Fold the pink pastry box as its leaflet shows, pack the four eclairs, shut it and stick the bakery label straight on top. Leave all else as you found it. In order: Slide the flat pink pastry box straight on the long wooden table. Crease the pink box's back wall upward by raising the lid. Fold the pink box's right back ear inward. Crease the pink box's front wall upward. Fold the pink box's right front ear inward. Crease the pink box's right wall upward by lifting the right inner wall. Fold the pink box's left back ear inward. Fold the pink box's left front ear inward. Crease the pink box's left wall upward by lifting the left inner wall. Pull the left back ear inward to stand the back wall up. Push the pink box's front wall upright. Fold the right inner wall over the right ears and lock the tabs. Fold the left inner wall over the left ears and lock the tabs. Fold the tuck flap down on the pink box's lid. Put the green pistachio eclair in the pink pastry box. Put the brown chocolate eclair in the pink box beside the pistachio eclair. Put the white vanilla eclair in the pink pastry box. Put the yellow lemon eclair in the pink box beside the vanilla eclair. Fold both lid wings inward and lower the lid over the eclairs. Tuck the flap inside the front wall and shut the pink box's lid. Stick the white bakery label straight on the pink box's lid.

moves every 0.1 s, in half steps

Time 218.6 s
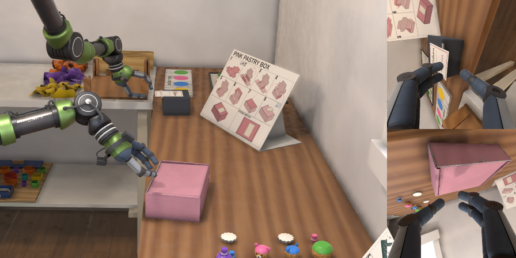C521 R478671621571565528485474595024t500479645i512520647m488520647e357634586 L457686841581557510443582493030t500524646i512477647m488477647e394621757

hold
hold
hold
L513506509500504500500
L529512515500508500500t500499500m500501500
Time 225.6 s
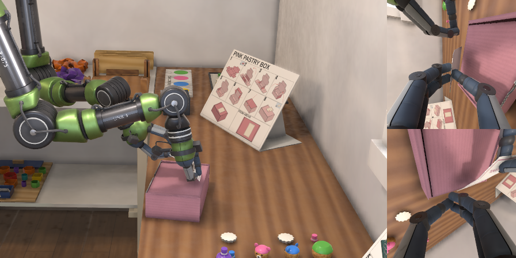C521 R507674621526583550499448586000t500495645i512503647m488504646e407633600 L492667642589544490457590506000t500507644i512493646m488494646e382637702

Rm500498500
hold
Rt500501500i500499499m500499500
hold
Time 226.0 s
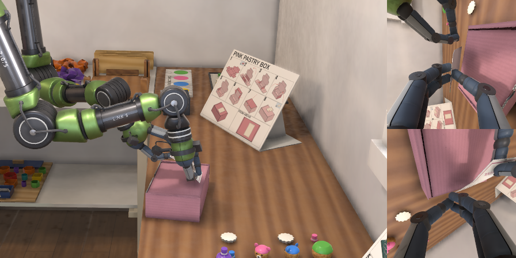C521 R507674621526583550499448586000t500496645i512504647m488504647e407633599 L492667640589544489457590506000t500507644i512493646m488494646e384637701

hold
hold
L499500503
hold
hold
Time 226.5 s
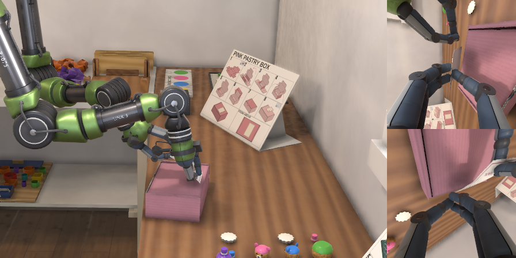C521 R507674621526583550499448586000t500496645i512504646m488504647e407633600 L492667640589544489457590506000t500507644i512493646m488494646e384637701

L497498502
hold
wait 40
Lt500498500
hold
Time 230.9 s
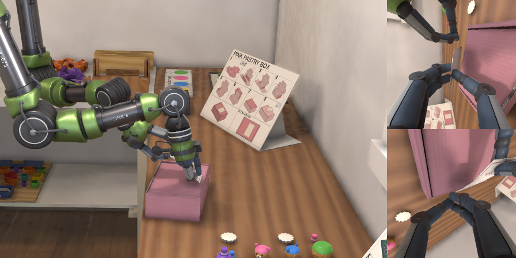C521 R507674621526583550499448586000t500496645i512504646m488504647e407633600 L492667641589544489457590506000t500507644i512493646m488494646e384637701

hold
hold
hold
hold
Lt500496499i500504499m500505498
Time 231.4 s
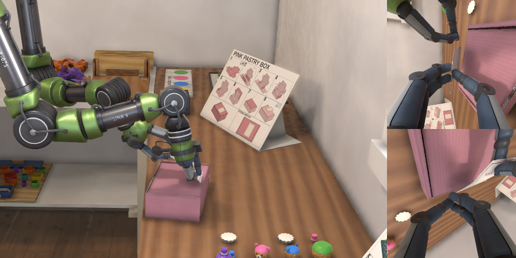C521 R507674621526583550499448586000t500496645i512504646m488504647e407633600 L492667641589544489457590506000t500508645i512493646m488494646e384637701

hold
hold
hold
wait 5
L497502502
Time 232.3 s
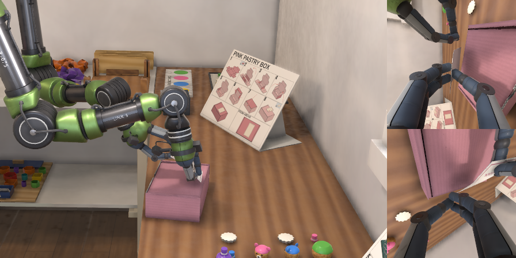C521 R507674621526583550499448586000t500496645i512504646m488504647e407633600 L492667641589544489457590506000t500508645i512493646m488494646e384637701

L496508500
L496518500
L494526502
L489534502499502503500
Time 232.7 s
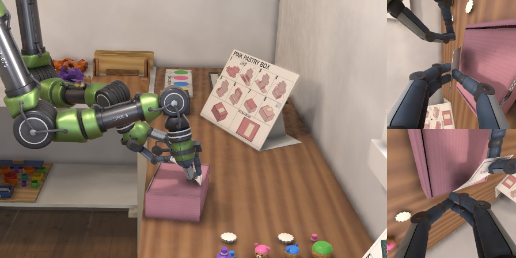C521 R507674621526583550499448586000t500496645i512504646m488504647e407633600 L491670641589544489457590506000t500508645i512493646m488494646e383637701

R499502506 L483540504500502504500
R497512525 L479540504500500507500
R497526552 L478540502502500511500
R496536571 L478536502501500513500
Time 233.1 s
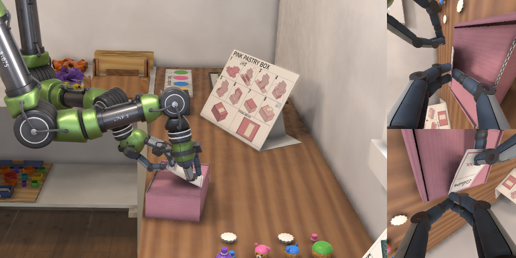C521 R507676626526583550499448586000t500496645i512504646m488504647e407633600 L489677641587547489453588506000t500508645i512493646m488494646e382637702

R496540576 L481532503502500515500
R497536562 L488522503500500512500
R497530540
R498524523
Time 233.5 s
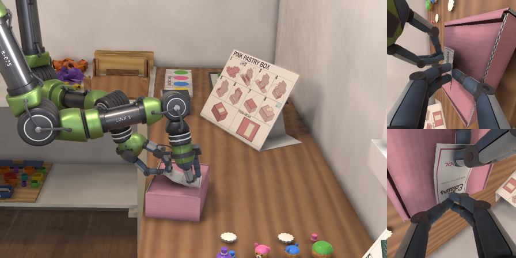C521 R507682635526583550499449586000t500496645i512504646m488504647e408633603 L487681642584553489448585506000t500508645i512493646m488494646e383637702

R500522514
R498520508 L497498499
R499518506
hold
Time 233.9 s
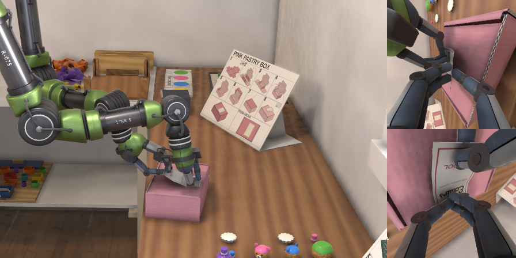C521 R507685636526583550499448586000t500497644i512504647m488505647e408633603 L487681641584553489448585506000t500508645i512493646m488494646e383637702

Rt500503498i500496498m500495498
Rt500508496i500491496m500491496 Lt500495498i500505498
Rt500510495i500488495m500488495
Rt500506497i500492497m500493497
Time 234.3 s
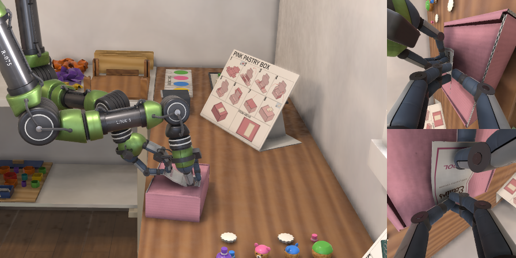C521 R507685637526582550499448586000t500498644i512504646m488503646e408633603 L487681641584553489448585506000t500508645i512493646m488494646e383637702

R497506499t500502499i500495498m500496498
Ri500495499
hold
R497510499
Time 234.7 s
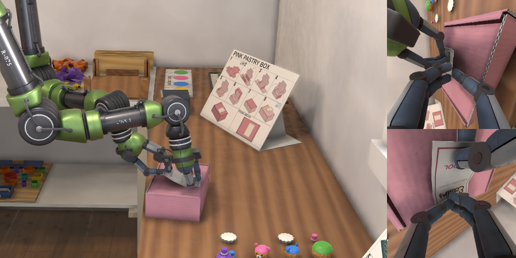C521 R507685637526582550499448585000t500497644i512504646m488503646e408633603 L487681641584553489448585506000t500508645i512493646m488494646e383637702

R497516499
R496520498
R496524498
R496524498
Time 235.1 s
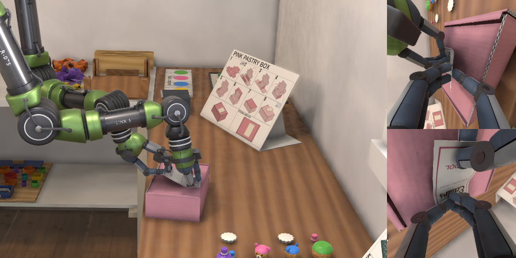C521 R507685636526582551499448585000t500498644i512505646m488504646e409633603 L487681641584553489448585506000t500508645i512493646m488494646e383637702

R496526498
hold
hold
hold
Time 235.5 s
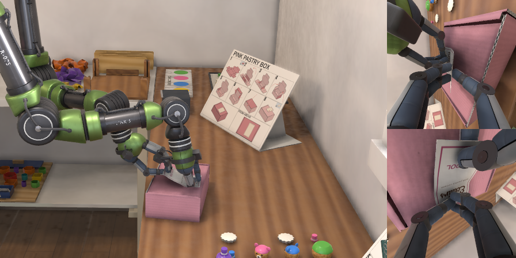C521 R507686636526582551499447585000t500499643i512506646m488504646e409633603 L487681641584553489448585506000t500508645i512493646m488494646e383637702

R497526499 L500498500503500508500t500497499i500502499m500502499
L500498500504500517500t500501500i500501500m500501500
L498496501503500527500t500502500i500498500m500498500
R496526500 L498498501504500533500t500503500i500497500m500497500
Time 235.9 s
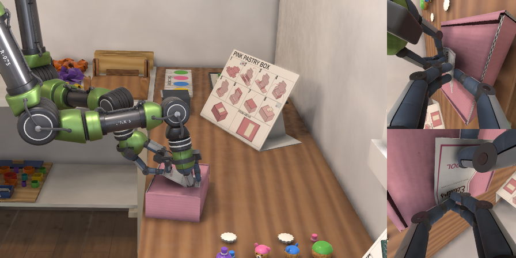C521 R507686636526582551499447585000t500499643i512507646m488504647e409633603 L486681641579560490441580508000t500510646i512493646m488494646e385637700

L498498501504500536500t500503500i500495500m500495500
L497498502504500533500t500505499i500494500m500494500
Rm500495498 L494500502504500528500m500495500
L492500503503500524500t500504499m500496500
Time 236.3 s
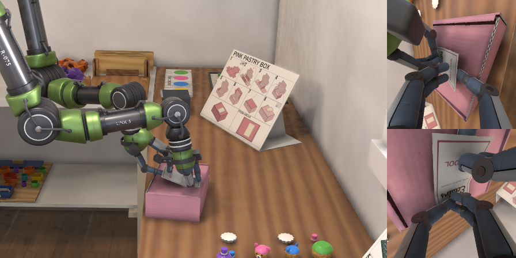C521 R507686636526582552499447585000t500499643i512507646m488504647e409633603 L486681641568573491428569509010t500515646i512487646m488488646e391636696

R496526500 L489498502503500519500t500503499
L488498503502500518500
L485498502
L481496503t500503499i500499500m500499500
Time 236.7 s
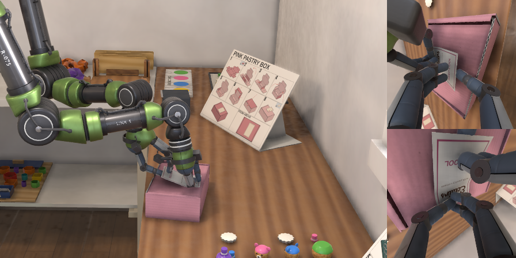C521 R507686636526582552499447585000t500499643i512507646m488504647e409633603 L486681641562578492423562510012t500515645i512486646m488486646e395635694

L476494503500500500500
L470490505498500494500t500507500i500496500m500496500
L457484506499500487500t500508500
L450476508497500481500i500495500m500495500
